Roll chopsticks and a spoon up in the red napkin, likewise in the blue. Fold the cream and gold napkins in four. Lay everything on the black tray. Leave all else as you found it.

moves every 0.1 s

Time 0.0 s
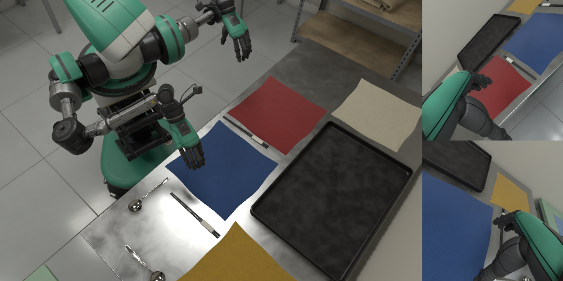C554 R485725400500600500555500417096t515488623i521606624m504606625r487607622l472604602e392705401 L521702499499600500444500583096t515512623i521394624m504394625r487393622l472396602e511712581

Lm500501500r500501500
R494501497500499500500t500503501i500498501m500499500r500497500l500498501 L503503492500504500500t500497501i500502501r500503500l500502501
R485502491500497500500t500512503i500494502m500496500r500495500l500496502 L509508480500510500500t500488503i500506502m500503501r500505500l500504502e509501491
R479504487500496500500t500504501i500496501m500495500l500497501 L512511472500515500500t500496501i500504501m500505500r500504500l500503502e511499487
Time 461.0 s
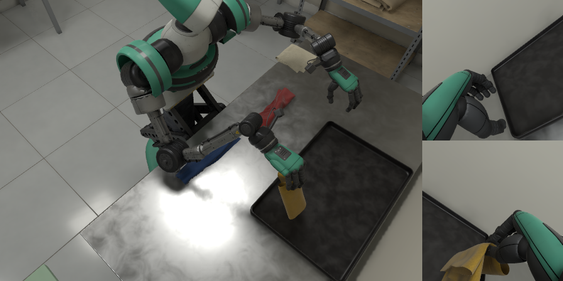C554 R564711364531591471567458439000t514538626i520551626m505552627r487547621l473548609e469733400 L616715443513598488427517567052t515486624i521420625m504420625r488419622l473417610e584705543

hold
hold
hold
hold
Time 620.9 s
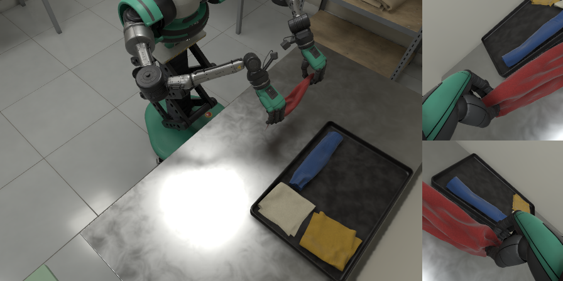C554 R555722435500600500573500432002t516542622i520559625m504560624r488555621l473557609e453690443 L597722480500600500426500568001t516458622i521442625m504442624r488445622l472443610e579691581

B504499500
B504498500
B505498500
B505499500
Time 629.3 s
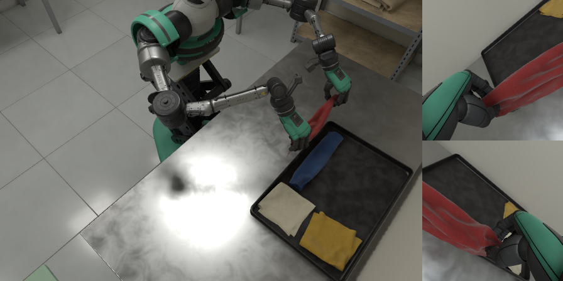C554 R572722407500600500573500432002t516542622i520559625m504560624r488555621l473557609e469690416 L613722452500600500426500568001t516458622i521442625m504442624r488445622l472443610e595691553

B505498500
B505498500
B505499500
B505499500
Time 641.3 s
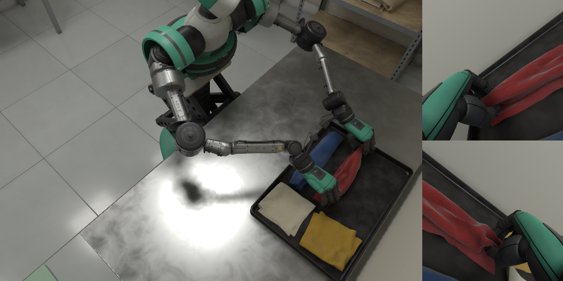C554 R600752371528593475568463437002t516542622i520559625m504560624r488555621l473557609e484706398 L641752416527593475432537563001t516458622i521442625m504441624r488445622l472443610e602708529

hold
L500500500
hold
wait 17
R498499502499500499500 L498499502499500499500
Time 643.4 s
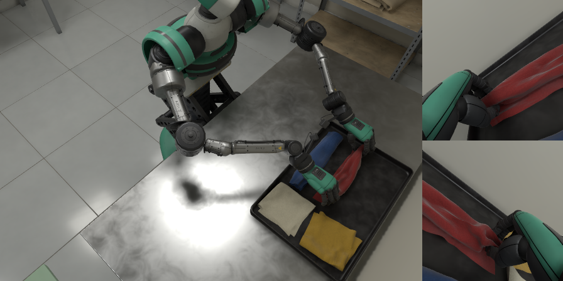C554 R600752371527593475569463437002t516542622i521559625m504560624r488555621l473557609e484706398 L641752416527593475432537563001t516458622i521442625m504441624r488445622l472443610e602708529

R496499504 L497499503
R495500505499500499500 L496499504499499499500
R495500504499500499500 L496499504499499499500e501499505
R495500504499501499500 L496500504499500499500e502499505
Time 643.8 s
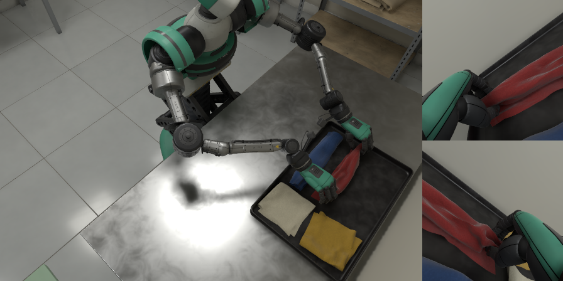C554 R598752373529592473568461438002t516542622i521559625m504560624r488555621l473557609e482707398 L639752418529592474432539562001t516458622i521442625m504441624r488445622l472443610e603709531

R495499504499500499500 L497499503499500499500e501500505
L498499502499500499500e500501503
hold
hold
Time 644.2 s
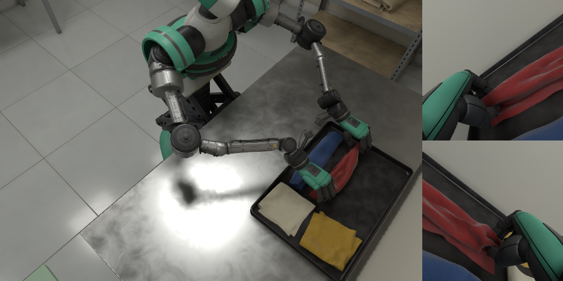C554 R597752374530591473568460438002t516542622i521559625m504560624r488555621l473557609e480707397 L638752419530591472433541562001t516458622i521442625m504441624r488445622l472443610e603709532

hold
L500500500
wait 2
R500499500501500500500 L500499500501500501500
R500499500502500501500 L500499500502500502500
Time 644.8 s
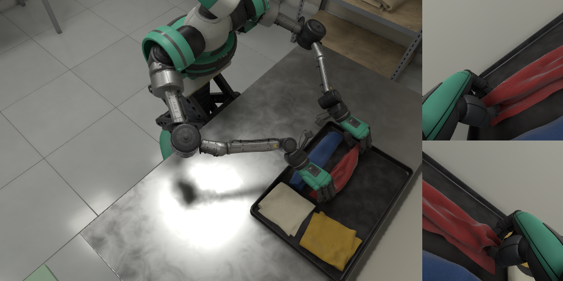C554 R597752374530592474568460438002t516542622i521559625m504560624r488555621l473557609e480707397 L639752418529592473432539562001t516458622i521442625m504441624r488445622l472443610e603708532

R501499500502500502500t500502499i500496499m500498500r500501500l500501500 L500499500502500502500t500498499i500503499m500501500r500498500l500499500
R501499500502500503500t500494501i500501500m500501500r500505500l500505500 L500499500502500502500t500505501i500499500m500498501r500494500l500494500
R500499500502500503500t499489502i500504501m500503501r500508500l500507500 L500499499502500502500t499510502i500495501m500496501r500492500
R500499499502500502500t499490502r500506500l500506500 L500499499502500502500t499510502l500494500
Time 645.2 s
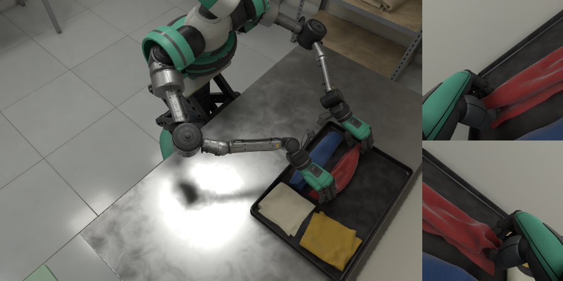C554 R597752374526594476569465437011t515535624i521561625m504562625r488561621l473563609e482706397 L639752418526593476431535563011t515465623i521439625m504439625r488439621l472438610e603707531

R500499499502500502500t500490501i500506500m500505500r500506500l500507500 L500499500502500502500t500510501i500494500m500495500r500494500l500493500
R501499499502500502500t500496500i500502500m500502500r500502500l500503500 L501499500502500502500t500504501i500498500m500498500r500498500l500496500
R501498500502500502500t500494500i500505500m500505500r500506500l500506500 L501499500502500502500t500506500i500495500m500494500r500494500l500494500
R501498499502500502500t500498500i500502500m500502500r500503500l500502500 L500498499502500502500t500502500i500497500m500497500r500497500l500497500
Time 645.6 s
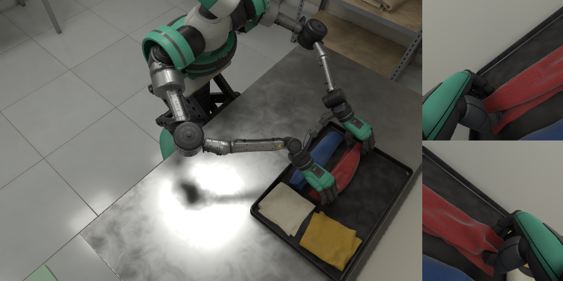C554 R597751374523595479570469436024t515527624i521566625m504566625r488567621l472569609e483705397 L639752418523595479430531564024t515473624i521434625m504433625r488433621l472431610e603706530

R500498499502501502500t500494500i500506500m500506500r500506500l500506500 L500498499502500502500t500506500i500494500m500494500r500494500l500494500
R500499500502500502500t500498500i500502500m500502500r500502500l500502500 L501498500502500502500t500502500i500498500m500498500r500498500l500498500
R501499500501500502500t500493500i500507500m500506500r500506500l500507500 L501499500502501502500t500506500i500494500m500494500r500494500l500494500
R501498499501500502500t500498500i500502500m500502500r500502500l500502500 L500498499502501502500t500502500i500498500m500498500r500498500l501498500
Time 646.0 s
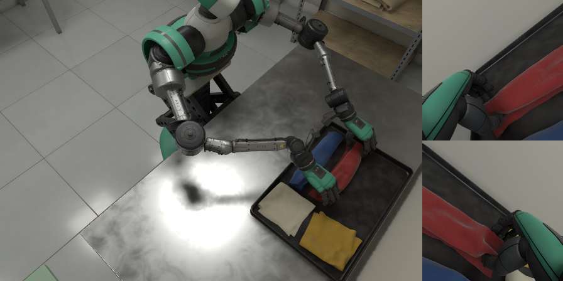C554 R598751373520596481571473435035t515522624i521572625m504572625r488572621l472575609e484704398 L639751418520596482429527565034t515478624i521428625m504428625r488428622l472425610e603705528

R501498499502500502500t500493500i500507500m500507500r500507500l500507500 L500498499502500502500t500507500i500493500m500494500r500493500l501493499
R501497499502500502500t500498500i500502500m500502500r500502500l500502500 L500498499t500502500i500498500m500498500r500498500l500498499
R501497500502500502500t500493500i500507500m500507500r500507500l500506500 L500498500501500502500t500507500i500493500m500493500r500494500l500494500
R500498499t500498500i500502500m500502500r500502500l500501500 L501498500502500502500t501502500i500498500m500498500r500499500l500499500
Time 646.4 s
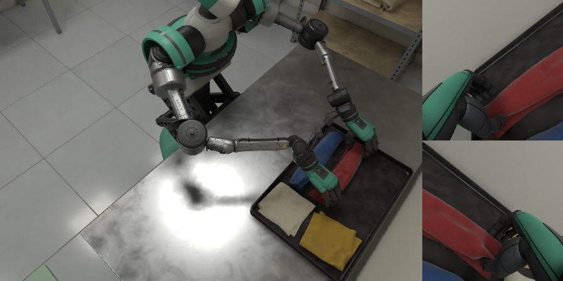C554 R598750373517597484572477434046t515517624i521578625m504578625r487578621l472580610e486703398 L639750418517597484429524566046t514483624i521422625m504422625r487422622l472420609e603704527

R500498499502500501500t500493500i500506500m500507500r500506500l500506500 L501497500502500502500t501507500i500494500m500494500r500494500l500494500
R501498499502500502500t500498500i500502500m500502500r500501500l500502500 L500498499502500502500t500502500i500499500m500499500r500498500l500498500
R501496500502500502500t500493500i500506500m500506500r500506500l500507500 L501496499502500502500t500507500i500494500m500494500r500493500l500493500
R501494500501500502500t500498500i500502500m500501500r500502500l500502500 L501494499t500502500i500498500m500498500r500498500l500498500
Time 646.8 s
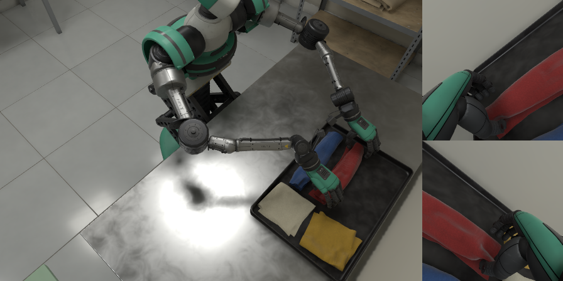C554 R598749373515598487572480433056t514511624i521583625m504583625r487583622l472587610e487702398 L640749418514598487428520566056t515489624i521418625m504418625r487417622l472414609e603703525

R501492499501500502500t500493500i500506500m500506500r500507500l501505499 L501492499501500501500t500507500i500493500m500493500r500493500l500494500
R501490499501500502500t501498500i500502500m500502500r500502500l501501499 L500491500502500502500t500502500i500498500m500498500r500498500l500499500
R500489500502500501500t501494500i500506500m500506500r500506500l500505499 L500489500t500506500i500494500m500494500r500494500l500496499
R499487501501500501500t500498500i500502500m500502500r500502500l500502500 L499486501501500501500t500502500i500498500m500498500r500498500l500498500
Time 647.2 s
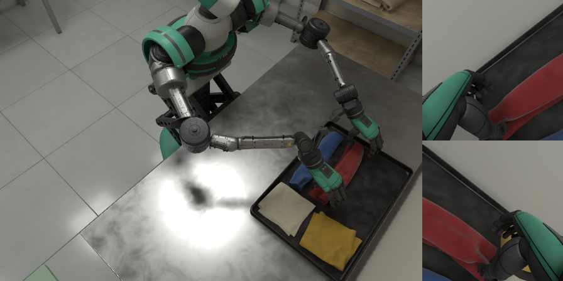C554 R598745373512599489572483433066t515506624i521588626m504588625r487588622l472591609e488700398 L640745417512599489427517567066t515494624i521412626m504412625r487412622l472410609e603701524

R497484502501500501500t500495500i500504500m500504500r500504500l500502500 L498484502501500501500t500505500i500496500m500496500r500496500l500496499
R497482502501500501500t500498500i500502500r500502500l500501499e499489497 L498482503501500501500t500503500e503489501
R496482503501500501500t500497500i500503500m500503500r500503500l500503499 L497482504501500501500t500503500i500497500m500497500r500497500l500498499
R496481504501500501500t500498500 L496481504501500501500t500502500m500498500
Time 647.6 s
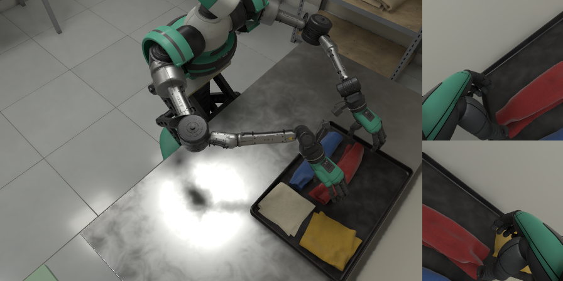C554 R597738374511599490573485433073t515503624i521591626m504591625r487591622l473591608e488696397 L638738419511599490427515567073t515497624i521409626m504409625r487409622l472407608e605697525

R495481506501500501500 L494481505502500501500
R493479507501500501500 L493479507
R490479508501500502500 L491479509501500501500l501501500
R488479510501500502500 L489479511501500502500l501500500
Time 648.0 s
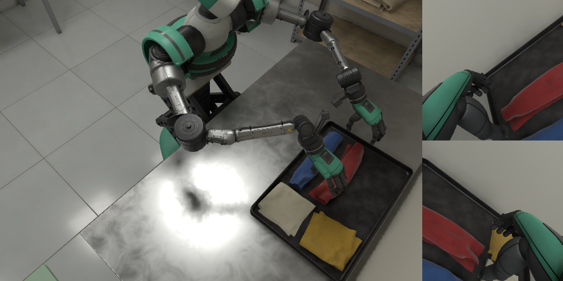C554 R593729377509599492573488433074t515502624i521591626m504591625r487592622l472594608e486693395 L635729422509599492427513567075t515498624i521409626m504409625r487408622l472407608e606695527

R487478512 L487478512l500499500
R487479512501500501500 L487479513502500501500
R492486508 L491486508
L497495503
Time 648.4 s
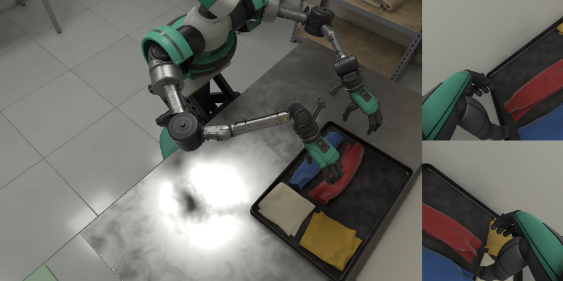C554 R589722381508599492573489432074t515502624i521591626m504591625r487592622l472594608e483691394 L630722426508599493427511567075t515498624i521409626m504409625r487408622l472406607e607692530

R500500500
hold
hold
hold
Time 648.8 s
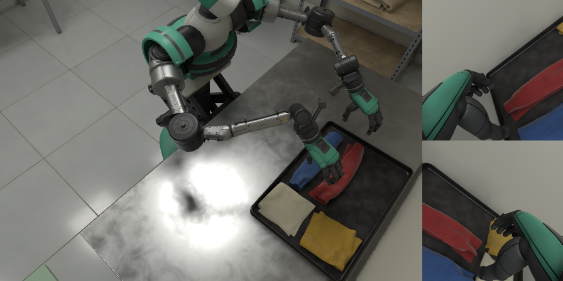C554 R589722381508599493573489432074t515502624i521591626m504591625r487592622l472594608e483691394 L631722426508599493427510567075t515498624i521409626m504409625r487408622l472406607e607692530

hold
R500499500
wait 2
R490495502t500498500i500502500m500503500r500502500l500502499 L497495509499500499500t500502500i500498500m500498500r500498500l500499499
R480491504499500499500t500497500i500503500r500503500e480495494 L494491518t500503500i500497500m500497500r500497500l500498499
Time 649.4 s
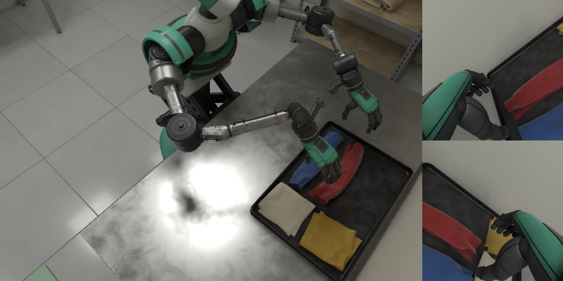C554 R587721381508599492573489433077t515501624i521593626m504593625r487593622l473594608e481691394 L630721428509599492427512567077t515499624i521407626m504407625r487407622l472407608e607692531

R476489505499500498500t500496500i500504500m500504500r500504500l500503499 L493489523499500499500t500504500i500496500m500496500r500496500l500497499
R476489505499500498500 L493490523498501499500l500496498e504494524
R477491504499500499500t500496500i500504500m500504500r500504500l499505498 L494490522498501499500t500503500i500496500m500496500r500496500l500495498
R478491503499500500500 L494490521499500498500t500503500
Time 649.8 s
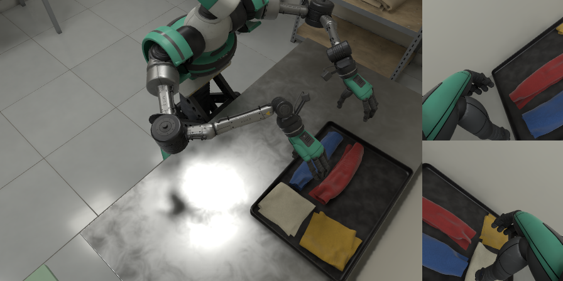C554 R577716383511599490573485433086t515496624i521598626m504597625r487598622l472598606e471689391 L627716438511599490427515567086t515504624i522402626m504403625r487402622l472402606e609690542

R478490504499500499500t500496500i500503500m500504500r500504500l500503498 L494490521t500503500i500497500m500496500r500496500l500497499
R477490504499500499500i500502500l500502499 L494490522499500499500t500503500i499498500m500497500l500498499
R476490504499500499500t500497500i500503500m500504500r500503500l500503498 L493490522499500499500t500503500i499497500m500496500r500497500l500497499
R477490504498500499500t500498500i500503500r500503500 L493490522499500499500i500497500r500497500
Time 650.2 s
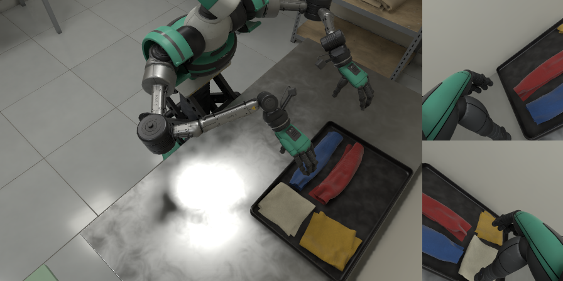C554 R567712385513598488572483433095t515492624i521602625m503601626r487602622l472599605e461688390 L624712447513598488428518567095t515508624i521398625m504398625r487398622l472399604e609689551

R478490504498500499500t500497499i500503499m501504500r500504500l500504498 L494490521499500499500t500503499i500497499m500497500r500496500l500497498
R478491504499500499500e477493501 L494490521499500498500i500498499m500497500
R477491504499500499500t500497499i500504499m500503500r500503500l499505497 L494491522t500504499i500496499m500496500r500497500l500497499
R478491503499500499500 L494491521499500499500l500499500
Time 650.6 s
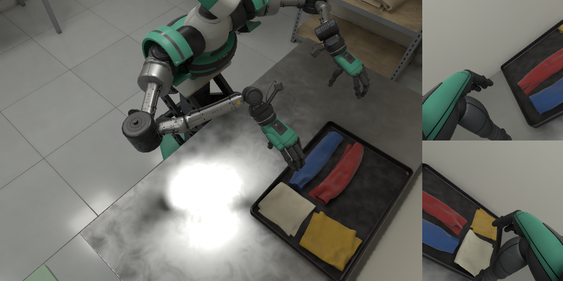C554 R557708386515598486572479434096t515489623i521602625m504605626r487606622l472602604e451686391 L622708456515598486428520566096t514512623i521398625m504394626r487394622l472396602e607688560

R487494502 L496494513l500499500
R496498501m500501500
hold
hold
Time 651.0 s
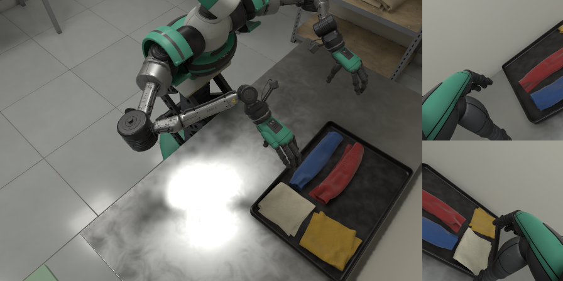C554 R555707386515598486572479434096t515488623i521604625m504606626r487607622l472601604e448685391 L621707458515598486428521566096t515512623i521396625m504394625r487393622l472397603e607687564

hold
hold
hold
hold
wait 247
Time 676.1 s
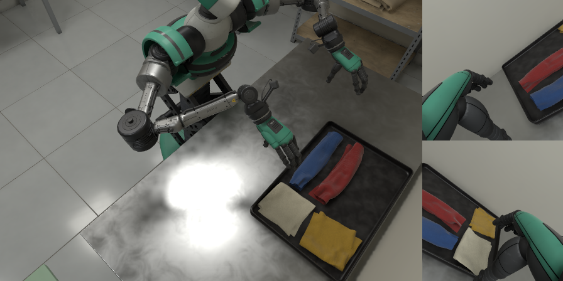C554 R555707386515598486572479433096t515488623i521604625m504606626r487607622l472601604e448685391 L621707458515598486428521566096t515512623i521396625m504394625r487393622l472397603e607687564

B495500500
B484500500
B470500500
B457500499
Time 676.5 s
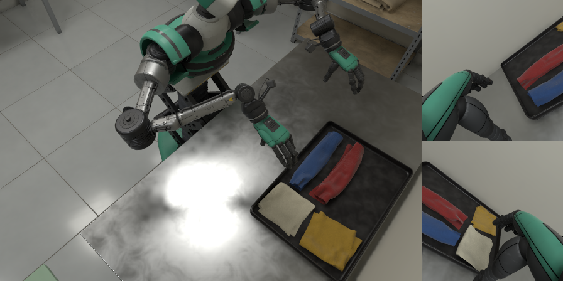C554 R551708390515598486572480433096t515488623i521604625m504606626r487607622l472601604e444685396 L617708461515598486428520566096t515512623i521396625m504394625r487393622l472397603e602687568

B447500499
B441500499
B438500499
B438500499
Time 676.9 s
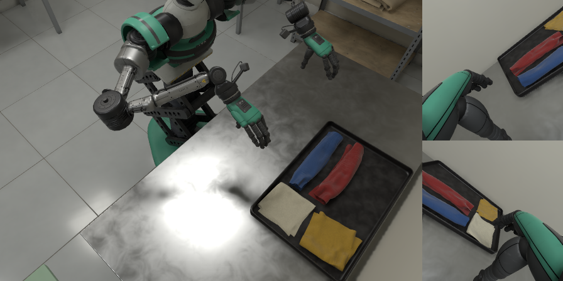C554 R532707407515598486572479433096t515488623i521604625m504606626r487607622l472601604e425685413 L598707479515598486428521566096t515512623i521396625m504394625r487393622l472397603e584687584

B442500499
B449500500
B458500500
B469500500
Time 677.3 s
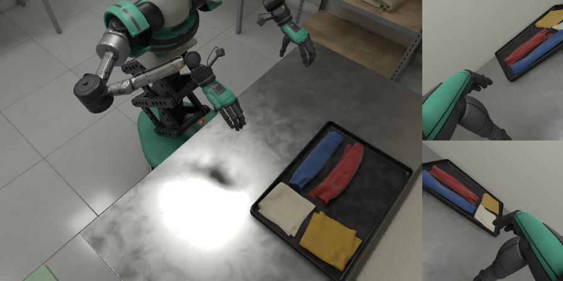C554 R514707423515598485571479433096t515488623i521604625m504606626r487607622l472601604e408685428 L581707495516598485428521566096t515512623i521396625m504394625r487393622l472397603e567687600

B483500499
hold
hold
hold
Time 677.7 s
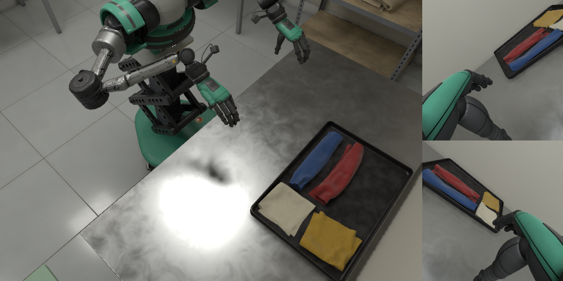C554 R512707425515598486571479433096t515488623i521604625m504606626r487607622l472601604e405685431 L578707497515598486428521567096t515512623i521396625m504394625r487393622l472397603e564687602

hold
hold
hold
hold
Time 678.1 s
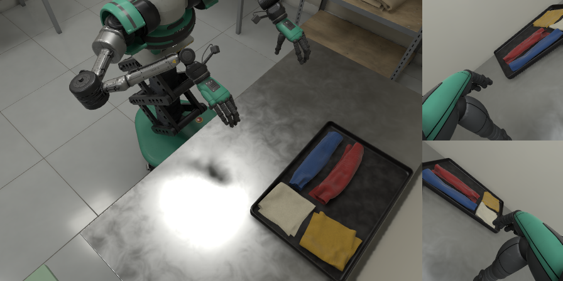C554 R511707426515598486571479433096t515488623i521604625m504606626r487607622l472601604e405685431 L578707497515598486428521567096t515512623i521396625m504394625r487393622l472397603e564687602

hold
hold
hold
hold
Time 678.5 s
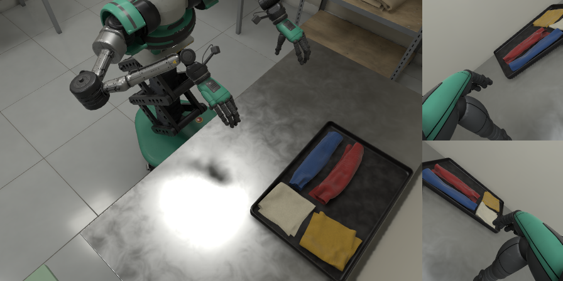C554 R512707425515598486571479433096t515488623i521604625m504606626r487607622l472601604e405685431 L578707497515598486428521567096t515512623i521396625m504394625r487393622l472397603e564687602

hold
hold
hold
hold
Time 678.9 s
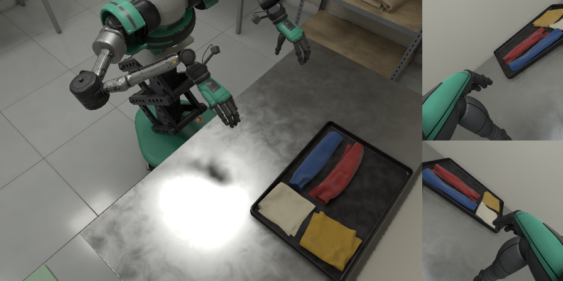C554 R512707425515598486571479433096t515488623i521604625m504606626r487607622l472601604e405685431 L578707497515598486428521567096t515512623i521396625m504394625r487393622l472397603e564687602

hold
hold
hold
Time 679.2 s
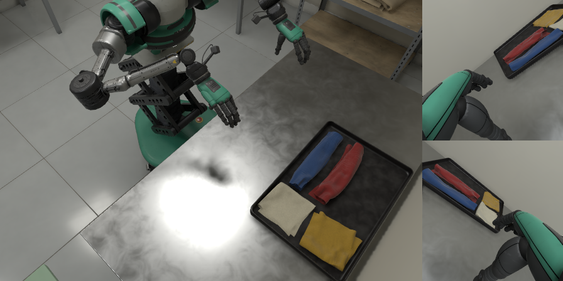C554 R512707426515598486571479433096t515488623i521604625m504606626r487607622l472601604e405685431 L578707497515598486428521567096t515512623i521396625m504394625r487393622l472397603e564687602

hold
hold
hold
hold
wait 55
done
